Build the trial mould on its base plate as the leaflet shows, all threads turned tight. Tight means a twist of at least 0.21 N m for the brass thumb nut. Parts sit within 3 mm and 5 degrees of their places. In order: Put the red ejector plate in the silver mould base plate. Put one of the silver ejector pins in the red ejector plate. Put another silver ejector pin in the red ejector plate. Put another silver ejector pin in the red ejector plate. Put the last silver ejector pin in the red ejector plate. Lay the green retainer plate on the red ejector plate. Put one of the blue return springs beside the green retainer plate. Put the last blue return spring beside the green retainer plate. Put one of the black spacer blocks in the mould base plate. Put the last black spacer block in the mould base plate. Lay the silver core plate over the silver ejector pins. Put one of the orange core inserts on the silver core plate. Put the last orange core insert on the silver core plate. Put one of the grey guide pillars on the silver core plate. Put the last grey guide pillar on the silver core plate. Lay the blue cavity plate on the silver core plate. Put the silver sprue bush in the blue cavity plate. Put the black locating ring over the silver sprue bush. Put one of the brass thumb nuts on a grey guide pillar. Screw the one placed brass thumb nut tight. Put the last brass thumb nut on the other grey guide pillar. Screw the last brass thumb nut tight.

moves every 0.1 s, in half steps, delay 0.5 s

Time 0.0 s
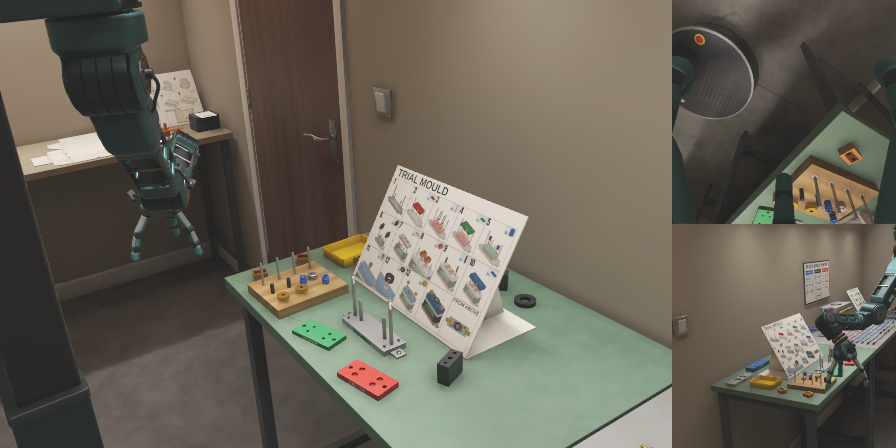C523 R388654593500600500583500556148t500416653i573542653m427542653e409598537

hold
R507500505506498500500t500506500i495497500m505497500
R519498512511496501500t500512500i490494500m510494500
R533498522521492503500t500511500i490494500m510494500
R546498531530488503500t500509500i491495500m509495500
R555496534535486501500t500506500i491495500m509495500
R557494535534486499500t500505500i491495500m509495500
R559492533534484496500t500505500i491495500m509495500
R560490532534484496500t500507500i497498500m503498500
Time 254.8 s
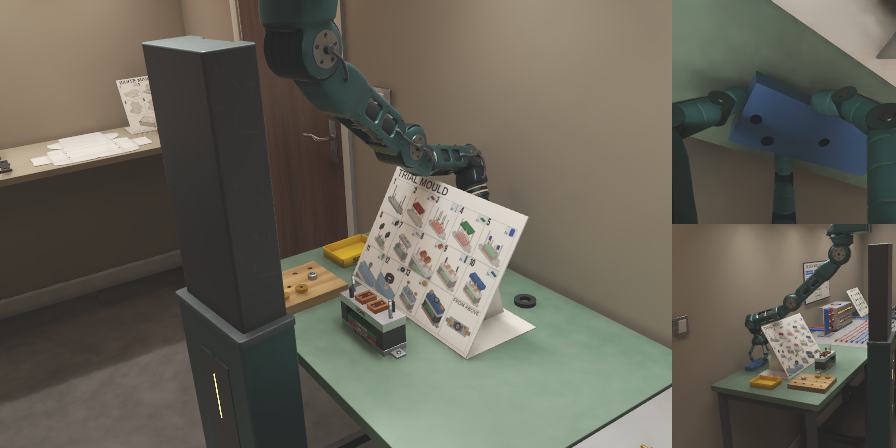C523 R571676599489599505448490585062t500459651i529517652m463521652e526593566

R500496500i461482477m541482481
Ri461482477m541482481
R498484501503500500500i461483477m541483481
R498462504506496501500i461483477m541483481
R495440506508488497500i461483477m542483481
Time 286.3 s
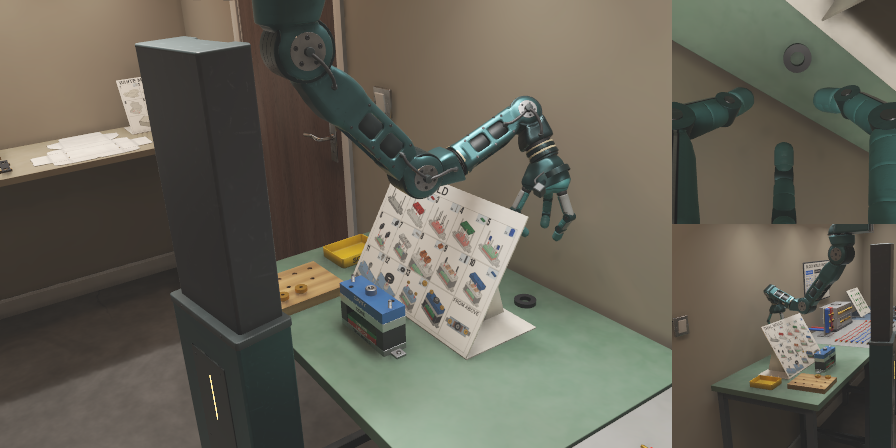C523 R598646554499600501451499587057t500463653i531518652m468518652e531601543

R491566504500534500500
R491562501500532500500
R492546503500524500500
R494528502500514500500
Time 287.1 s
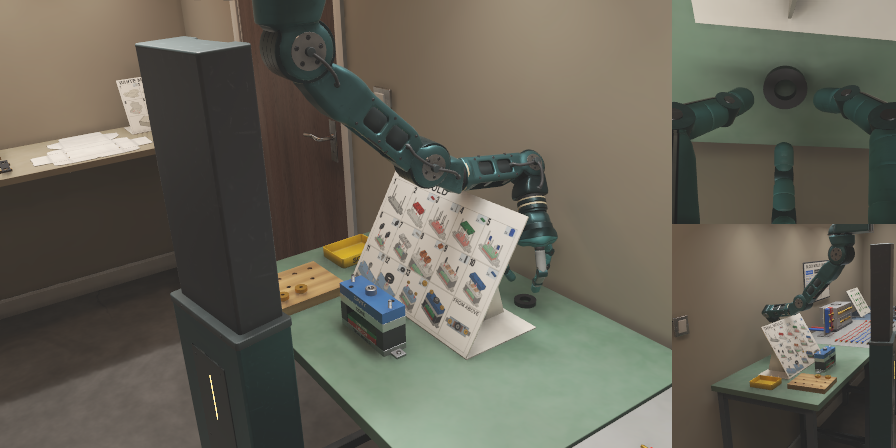C523 R594673556499600501495498600057t500463653i531518652m468518652e536595546

R500484500
R500468500500498500500
R500460500500490500500
R499460498500480500500
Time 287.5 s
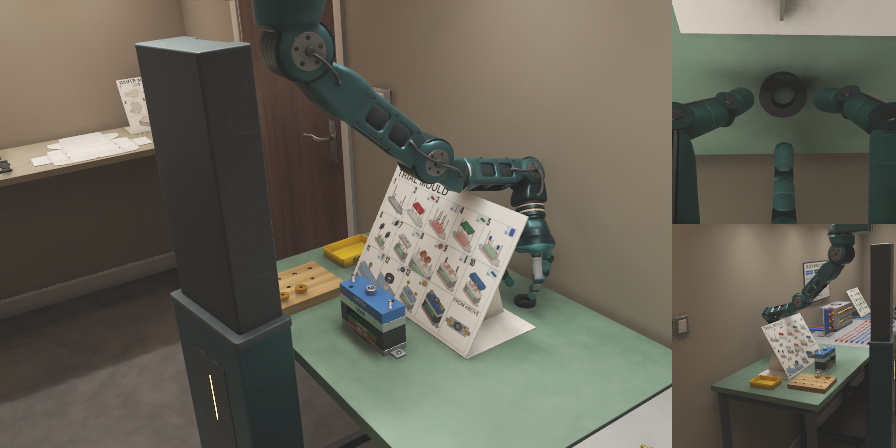C523 R594674556499600502497498600057t500463653i531518652m468518652e537594546

R497468500500472500500
R500478500500468500500
R500482500500464500500
R500484500500464500500
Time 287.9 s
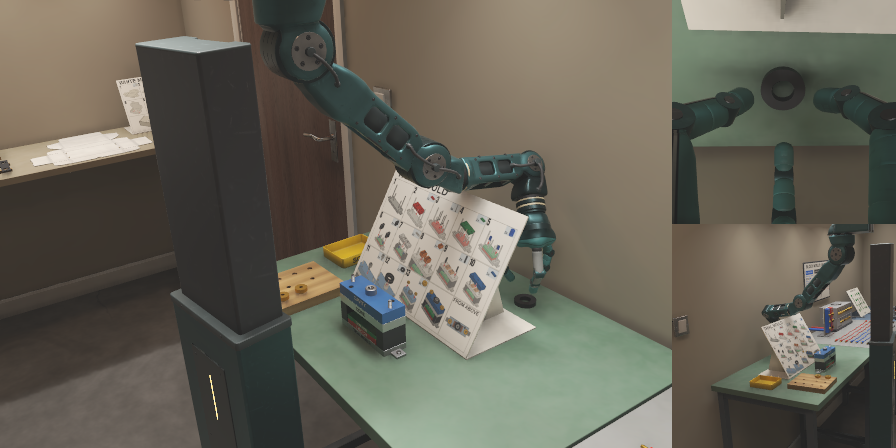C523 R594668556499600502494498600057t500463653i531518652m468518652e534597545

R500484500500466500500
R500486500500468500500
R500488500502476499500
R500494500502486499500
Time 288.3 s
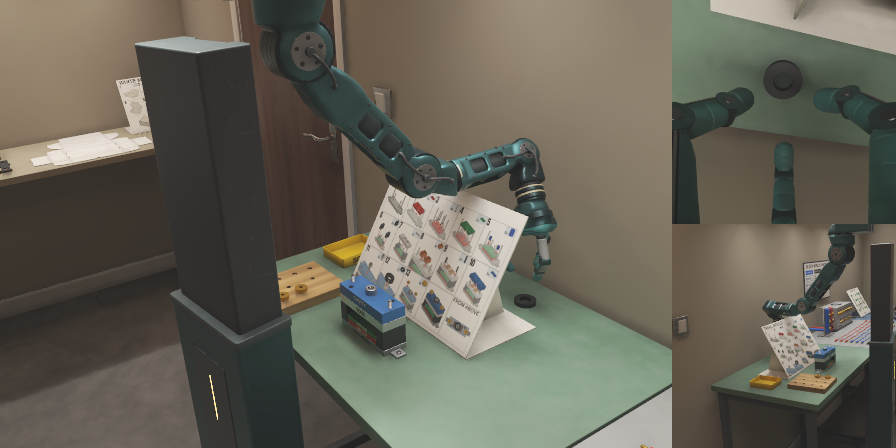C523 R594662556499600502467498595057t500463653i531518652m468518652e529601543

hold
R500498500500498500500
hold
R500500500
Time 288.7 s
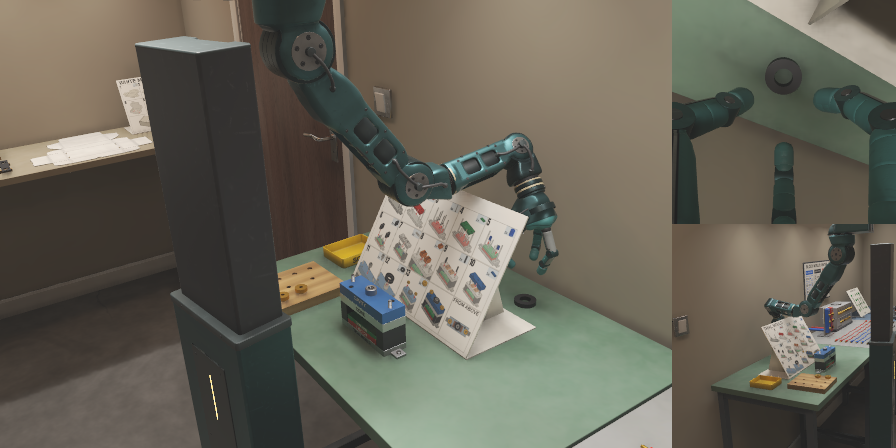C523 R594659556498600502450497586057t500463653i531518652m468518652e526604542

B500500499
B501500489
B502500472
R502500499 B503500454
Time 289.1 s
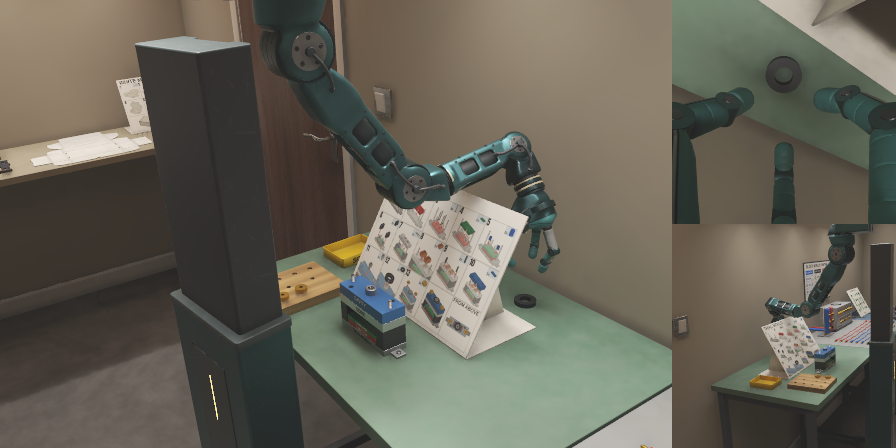C523 R594659556499600502447497585057t500463653i531518652m468518652e525605542

B503500445
B503500446
R500500497 B503500455
B502500472
R497500503
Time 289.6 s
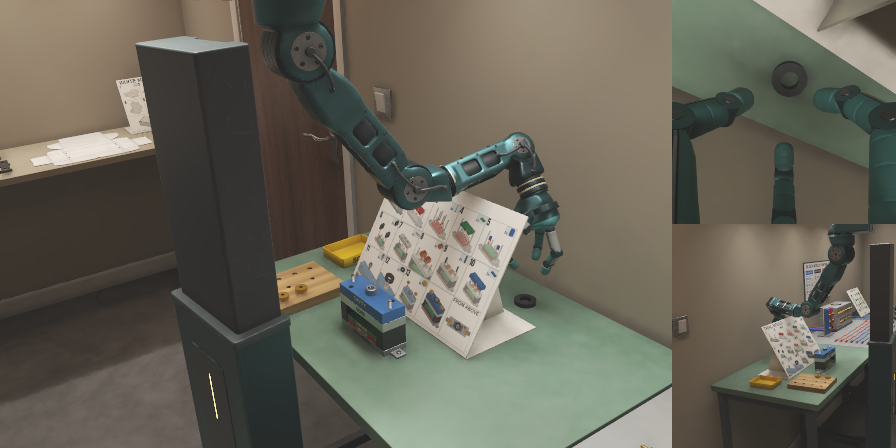C523 R596659549499600502452498588057t500463653i531518652m468518652e528605537

R497500506
hold
hold
hold
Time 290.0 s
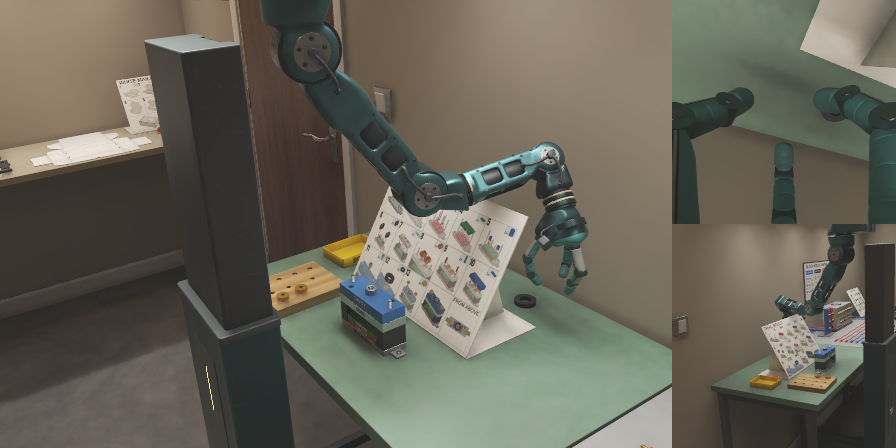C523 R603659528499600503466497594057t500463653i531518652m468518652e533605529

hold
R510488504
R517478511500502500500
R515480522500506500500
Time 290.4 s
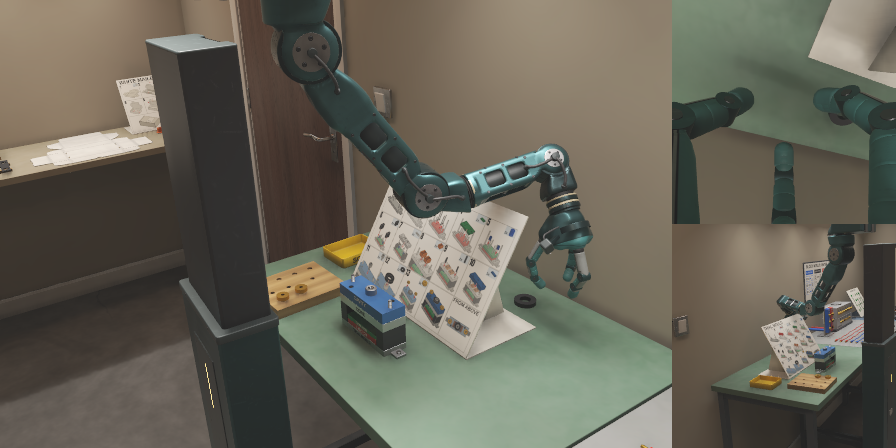C523 R602659529499600502466497594057t500463653i531518652m468518652e532605529

R508492535500510500500
R491514551500518500500
R471534563499524501500
R460548570499526501500
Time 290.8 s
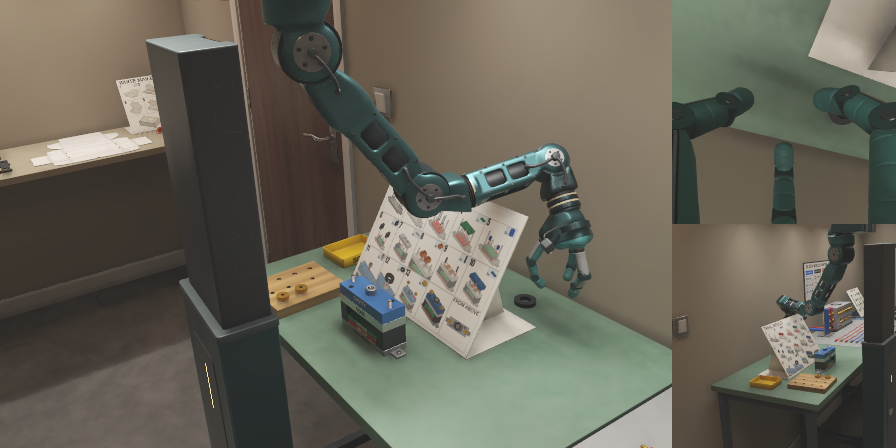C523 R604657530499600503466497594057t500463653i531518652m468518652e535603530

R459552571500526500500
R461554562500524500500
R469550551500518500500
R483538528501510501500
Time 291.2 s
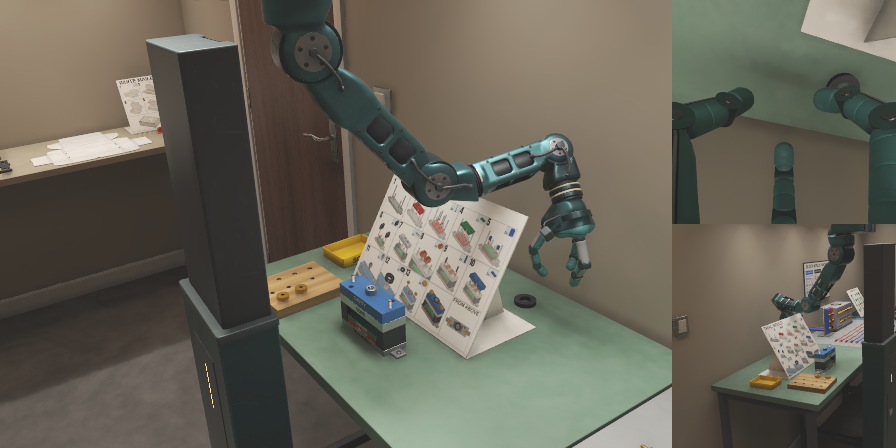C523 R603658539499600502476497597057t500463653i531518652m468518652e536601536

R493524510501504501500
R499512501
hold
hold
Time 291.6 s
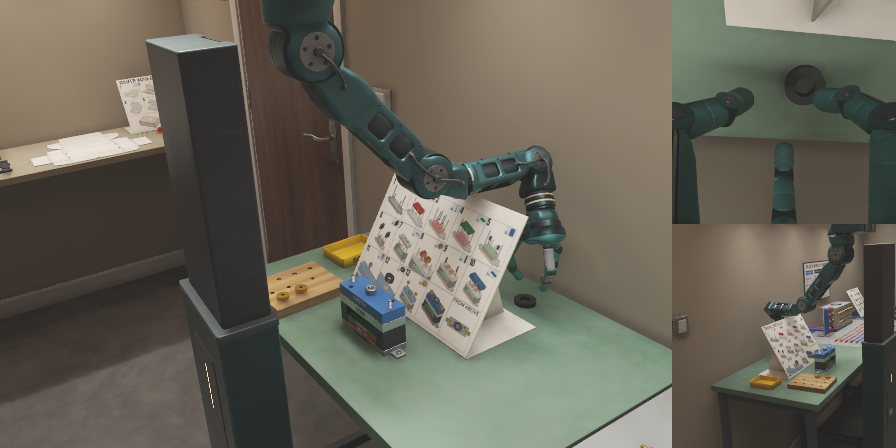C523 R595669553499600502494498600057t500463653i531518652m468518652e536599543

R500508500
R500516500
R500522500
R500526500
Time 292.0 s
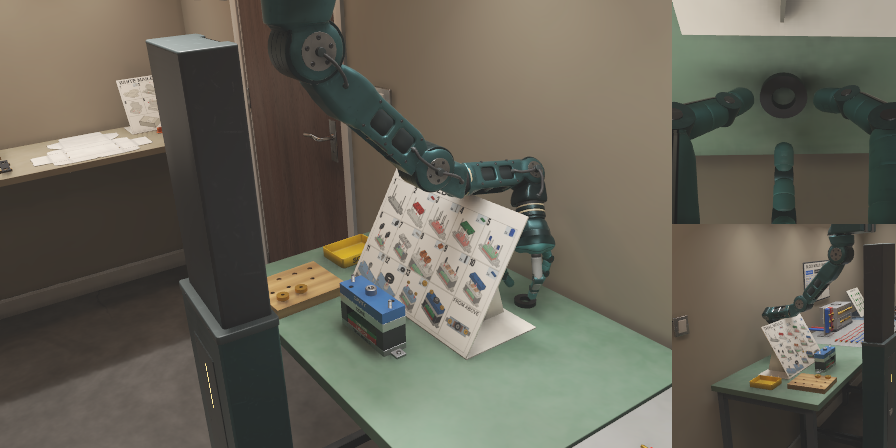C523 R594674555499600502497498600057t500463653i531518652m468518652e537598544

R500528500
R499524499
R500516500
R500510500
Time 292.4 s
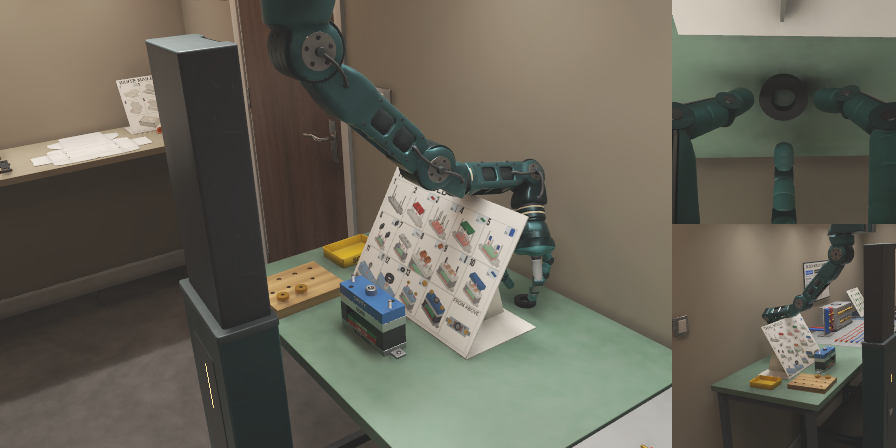C523 R594676556499600502497498600057t500463653i531518652m468518652e538596545

R500504500
hold
hold
Rt500503500i498499500m502499500
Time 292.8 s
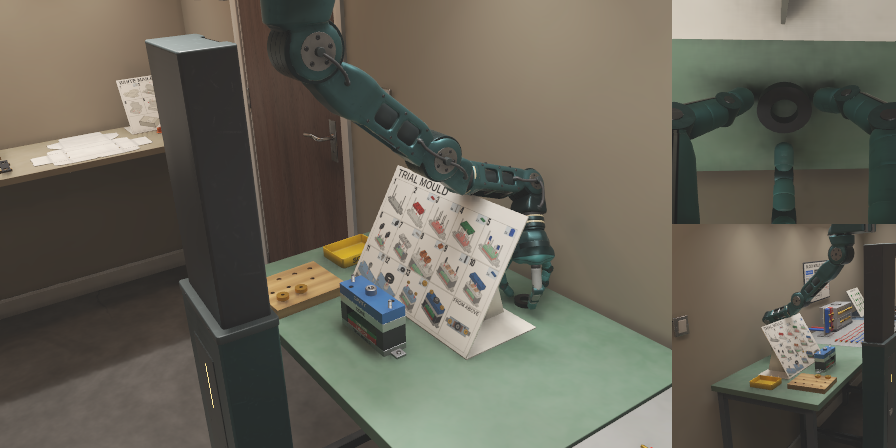C523 R594681555499600502497498600057t500463653i531518652m468518652e542592546

Rt500505500i496498500m504498500
Rt500505500m504498500
Rt500505500i496498500m504498500
Rt500505500i496498500m504498500
Rt500505500i496498500m504498500
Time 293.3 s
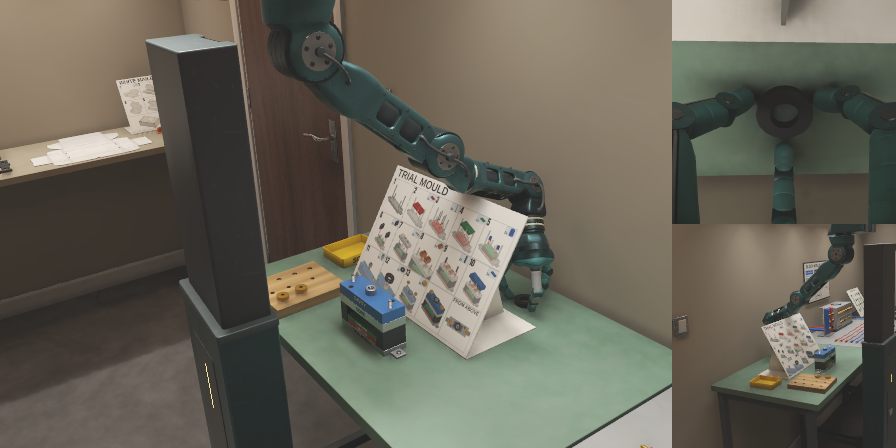C523 R594682555499600502497498600056t500464652i531518652m468518652e542592547

Rt500501500i500500501m504498500
Rt500499500i501500500m501499500
Rt500506498i492495497m506496498
Rt500512496i485491494m513493495
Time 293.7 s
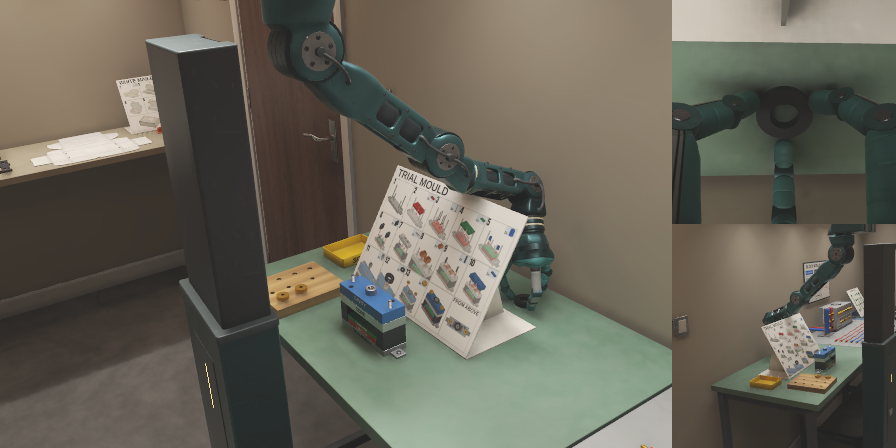C523 R594682555499600502497498600045t500470653i527515652m473516652e542592547

Rt500516494i480488491m518490492
R500496500
R500490500
R500486500
R499482499
R499484499
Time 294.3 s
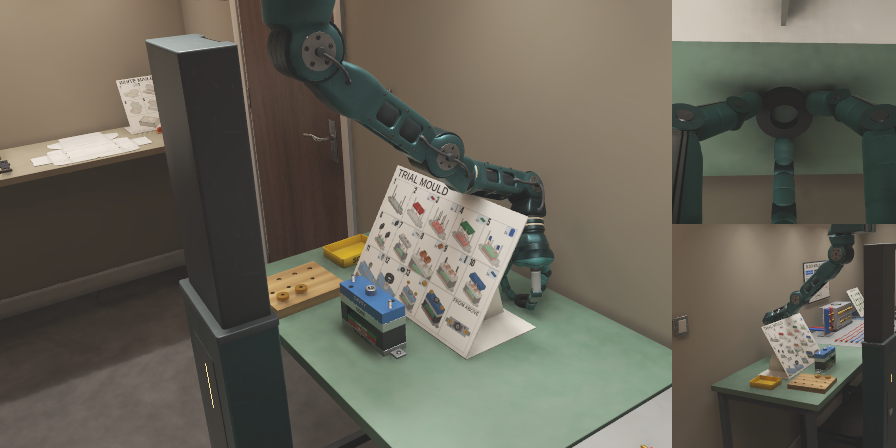C523 R594682555499600502497498600040t500472652i525515652m476514652e542592547

R499488499
hold
hold
hold
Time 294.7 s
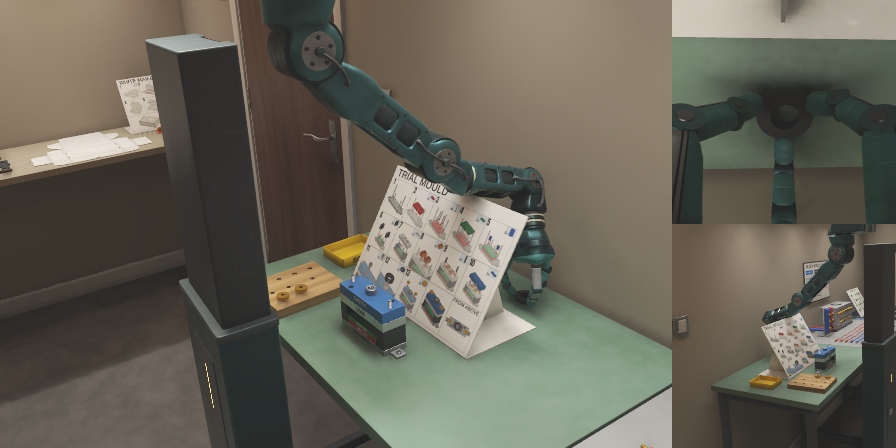C523 R594679556499600502497498600040t500472652i525515652m476514652e539595545

R500480500499492501500
R503456500499484501500
R504430501499474499500
R504410501499466499500
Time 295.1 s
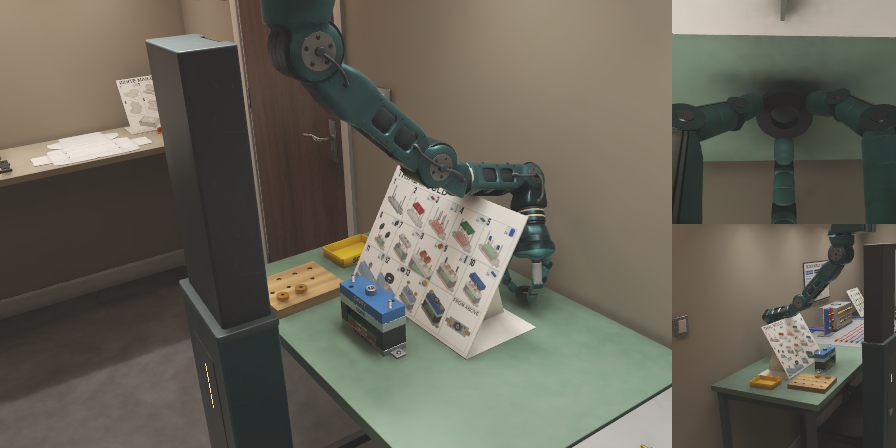C523 R594677556499600502497498600040t500472652i525515652m476514652e538596545

R503402503499462499500
R506400503500462500500
R506400503500462500500
R507402501499462499500
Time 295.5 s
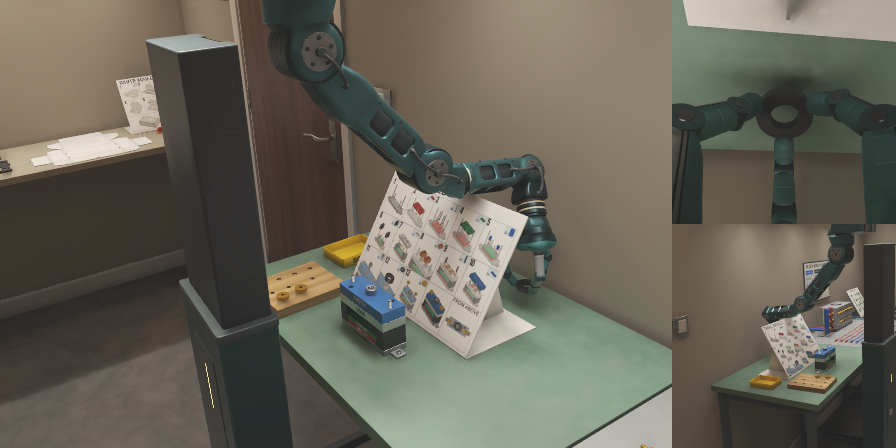C523 R594666556499600501482499598040t500472652i525515652m476514652e534600543

R506408503498464496500
R504410501501466493500
R504416501505470486500
R504424501506472481500
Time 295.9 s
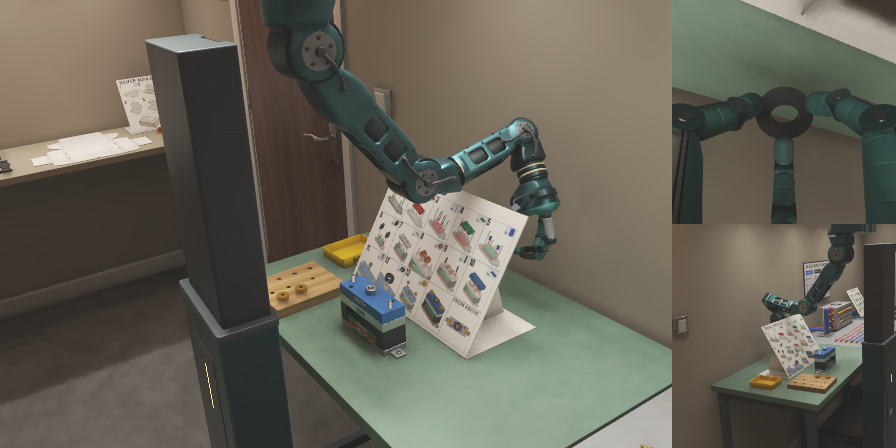C523 R595644556499600501455499589040t500472652i525515652m476514652e531603542

R504432501506476476500i482488491
R506436500507478471500i482488491
R504438501507480471500i482488491
R504444501506482473500i482488492m517491492
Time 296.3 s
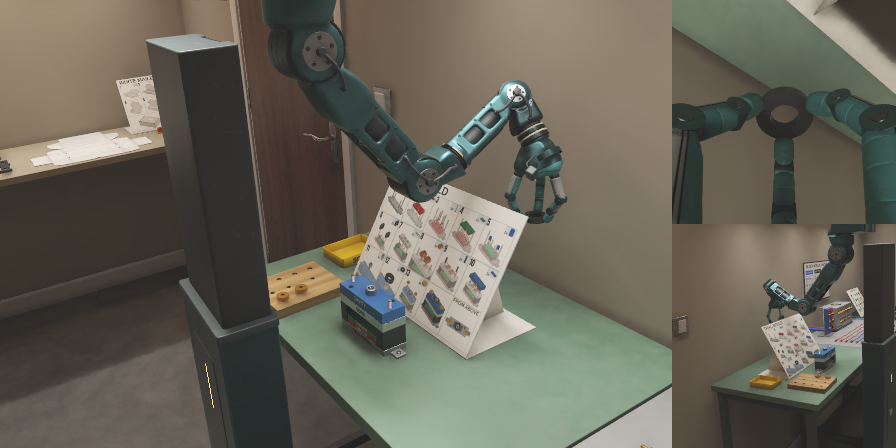C523 R597627557506600502437502578040t500472652i525515652m476514652e531602543

R503458503505486480500i482488492m517491492
R501474501504492487500i482488492m517491492
R501488499501496493500i482488492
Ri482488492
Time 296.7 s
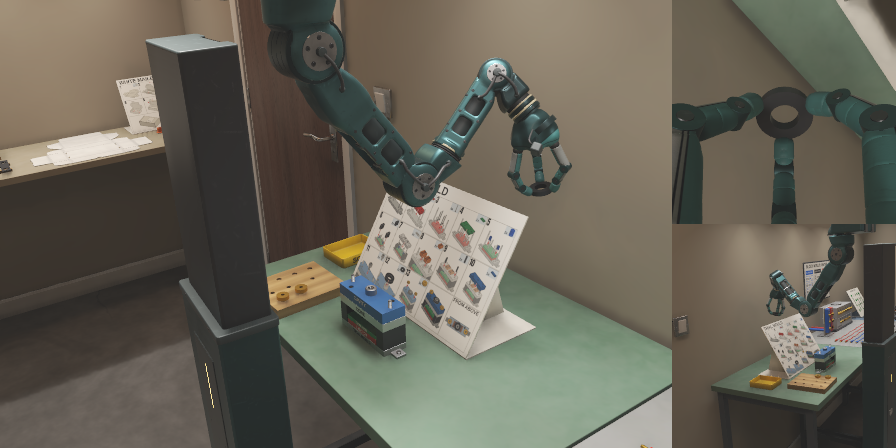C523 R598613557524597509426512566040t500472652i525515652m476514652e528605541

R500500500i482488492
Ri482488492
Ri482488492m516491493
Ri482488492 B495500500
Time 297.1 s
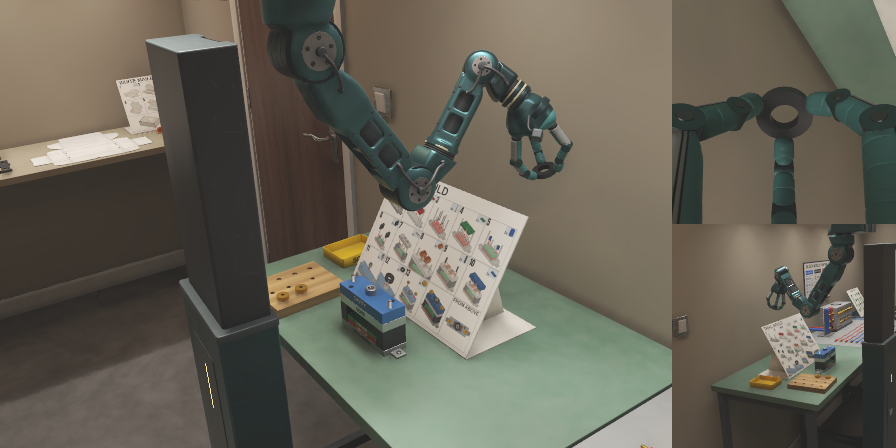C523 R599606557534593514423519561040t500472652i525515652m476514652e527606540

Ri482487492 B486500500
Ri482487491 B475500500
Ri482487491 B466500501
Ri482487491 B457500501
Ri482487491 B450500502
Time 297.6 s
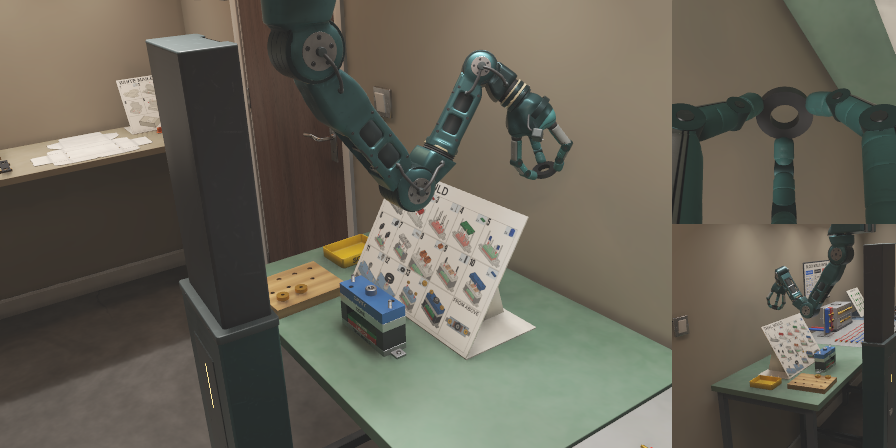C523 R599606557534593514423519561040t500472652i525515652m476514652e526606540

Ri482487491 B444500502
Ri482487491m517491492 B439500501
Ri483487491m517491492 B435500501
Ri483487491m517491492 B432500501
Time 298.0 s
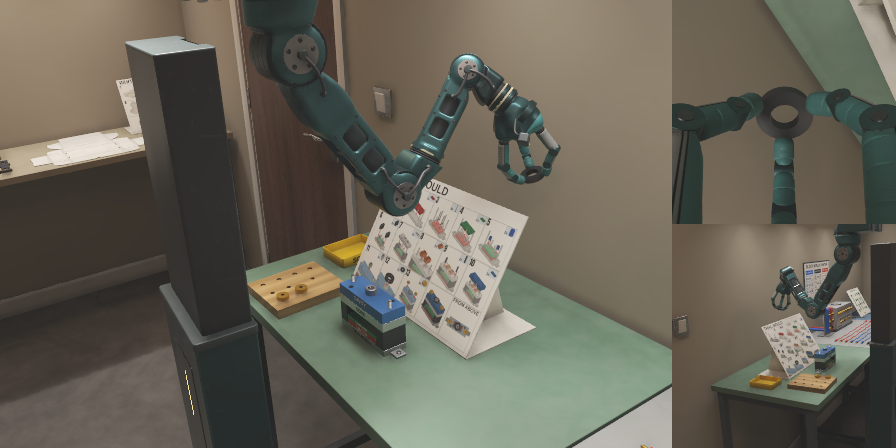C523 R584606549534593514423519561040t500472652i525515652m476514652e514606533

Ri483487492m517491493 B431500501
Ri483487492m517491493 B432500500
Ri483487492m517491493 B435500500
Ri483487491m517491492 B439500500
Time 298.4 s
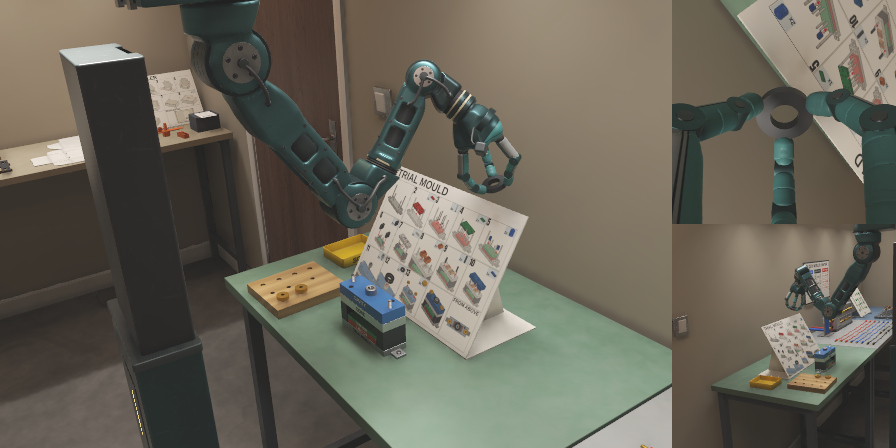C523 R563606538534593514423519561040t500472652i525515652m476514652e491606521

Ri483487491m517491492 B445500500
Ri483487491m517491492 B451500500
Ri483487492m517491493 B459500501
Ri483487492m517491493 B467500501
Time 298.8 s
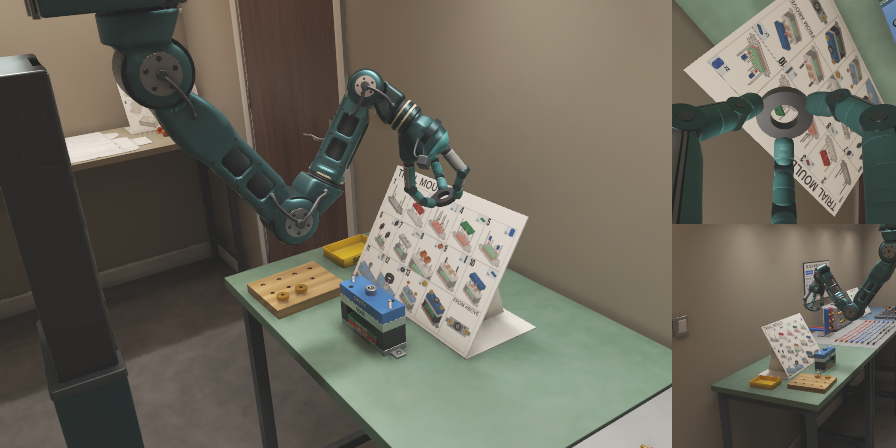C523 R536606524535593514423520561040t500472652i525515652m476514652e465606507

Ri483487492m517491493 B477500500
Ri483487491m517491492 B487500500
Ri483487491m517491492
Ri483486491m517491492
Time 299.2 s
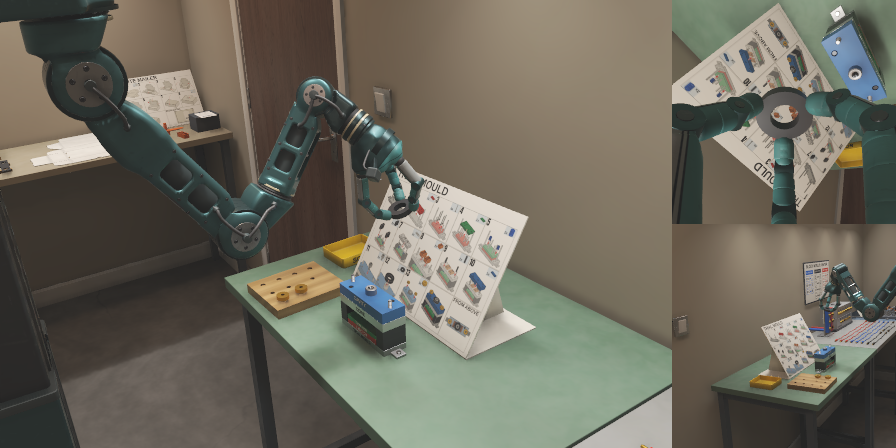C523 R517606514535593514423520561040t500472652i525515652m476514652e446606497

Ri483487492m517491493
Ri483486492m517491493
Ri483486492m517491493
Ri483486491m517491492
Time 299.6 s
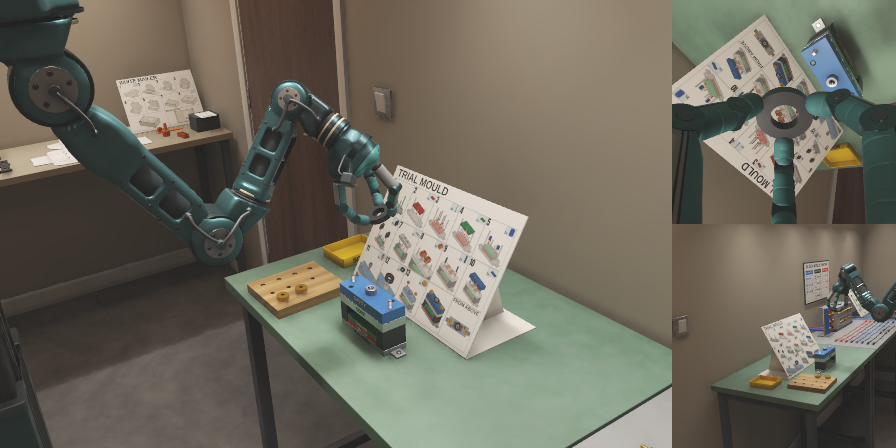C523 R511606511535593514423520560040t500472652i525515652m476514652e440606494

Ri483486491m517491492
Ri483486491m517491492
Ri483486491m516491492
Ri483486491
